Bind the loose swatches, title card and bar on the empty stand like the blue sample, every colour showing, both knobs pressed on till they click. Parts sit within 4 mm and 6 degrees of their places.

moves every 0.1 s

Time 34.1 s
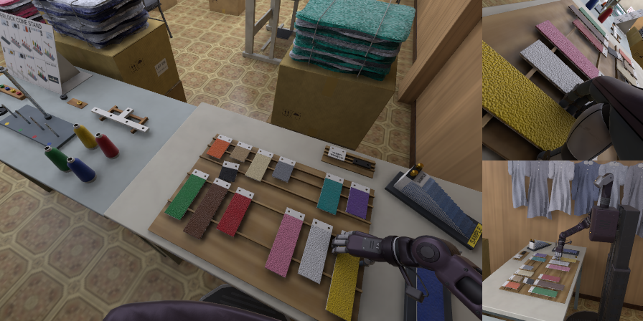C554 R572657286500600500410500544057t513504604i518575605m503573605r489573602l477576591e607586219 E515554

Rt500506501i500496501r500496500l500494501
Rt500511501i500495501m500498500r500500499
Rt500513500i500494500m500497500r500498500
Rm500496500l500498500
Ri500494500
hold
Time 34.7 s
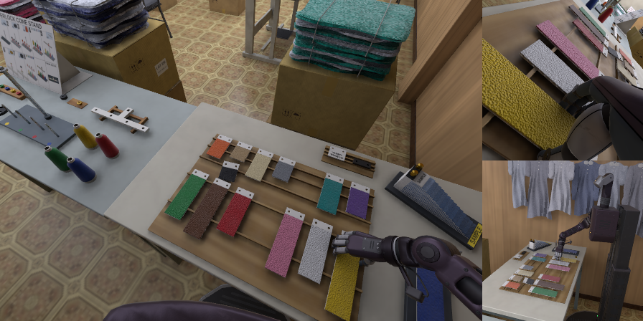C554 R572657285500600500410500544054t513506605i518572605m503572605r489572602l477569592e607586219 E515554

hold
R501488500
R505476499
R516464496
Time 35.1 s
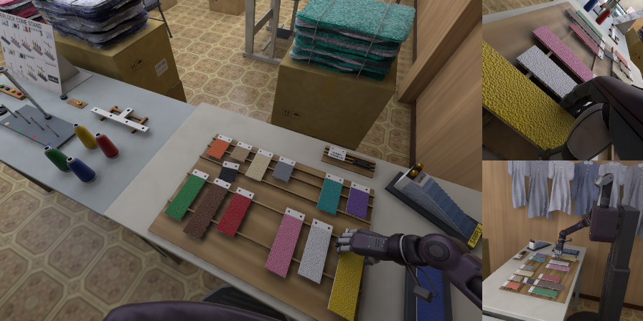C554 R574651285500600500410500544054t513506605i518572606m503572605r489572603l477569592e608582219 E515554

R528459493
R540461491
R547467490
R552476489
